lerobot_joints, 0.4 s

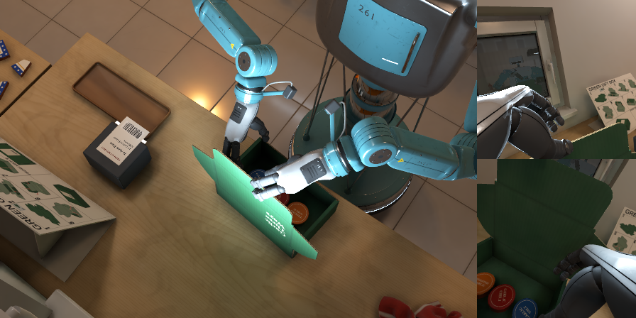R joints 71 37 -74 110 41 -74 85, 522 -86 151, 1 32 -95, 99 -13 -3, 75, tips 15 0 125, 21 90 126, 4 90 126. L joints 69 21 -42 91 46 -60 50, 626 22 336, 21 -60 -77, -94 10 -34, 25, tips 15 -27 125, 21 -66 125, 4 -67 125. Torso joints 364. Base. Camera 991 265 1382, -32 -27 -91, -60 80 -2
{"right_j1.pos": 71.1, "right_j2.pos": 36.7, "right_j3.pos": -73.8, "right_j4.pos": 109.7, "right_j5.pos": 41.3, "right_j6.pos": -73.9, "right_j7.pos": 85.5, "right_grip.pos": 78, "right_thumb_x.pos": 15.2, "right_thumb_y.pos": -0.5, "right_thumb_z.pos": 124.6, "right_index_x.pos": 21.4, "right_index_y.pos": 90.1, "right_index_z.pos": 125.7, "right_middle_x.pos": 3.8, "right_middle_y.pos": 89.6, "right_middle_z.pos": 125.7, "left_j1.pos": 69.0, "left_j2.pos": 20.6, "left_j3.pos": -42.5, "left_j4.pos": 90.8, "left_j5.pos": 45.9, "left_j6.pos": -60.4, "left_j7.pos": 50.2, "left_grip.pos": 26, "left_thumb_x.pos": 15.1, "left_thumb_y.pos": -26.8, "left_thumb_z.pos": 124.7, "left_index_x.pos": 21.2, "left_index_y.pos": -66.3, "left_index_z.pos": 125.4, "left_middle_x.pos": 3.9, "left_middle_y.pos": -66.6, "left_middle_z.pos": 125.4, "t1.pos": 363.9, "forward.pos": 0.0, "left.pos": 0.0, "turn_left.pos": 0.0}

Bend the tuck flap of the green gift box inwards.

{"right_j1.pos": 68.2, "right_j2.pos": 54.8, "right_j3.pos": -63.6, "right_j4.pos": 114.3, "right_j5.pos": 53.0, "right_j6.pos": -59.7, "right_j7.pos": 81.5, "right_grip.pos": 75, "right_thumb_x.pos": 15.2, "right_thumb_y.pos": 2.6, "right_thumb_z.pos": 124.6, "right_index_x.pos": 21.4, "right_index_y.pos": 90.5, "right_index_z.pos": 125.7, "right_middle_x.pos": 3.8, "right_middle_y.pos": 90.0, "right_middle_z.pos": 125.7, "left_j1.pos": 69.1, "left_j2.pos": 20.2, "left_j3.pos": -42.8, "left_j4.pos": 90.8, "left_j5.pos": 45.5, "left_j6.pos": -60.3, "left_j7.pos": 50.3, "left_grip.pos": 25, "left_thumb_x.pos": 14.9, "left_thumb_y.pos": -26.8, "left_thumb_z.pos": 124.7, "left_index_x.pos": 21.2, "left_index_y.pos": -66.1, "left_index_z.pos": 125.7, "left_middle_x.pos": 3.8, "left_middle_y.pos": -66.6, "left_middle_z.pos": 125.4, "t1.pos": 364.0, "forward.pos": -0.1, "left.pos": 0.0, "turn_left.pos": 0.0}
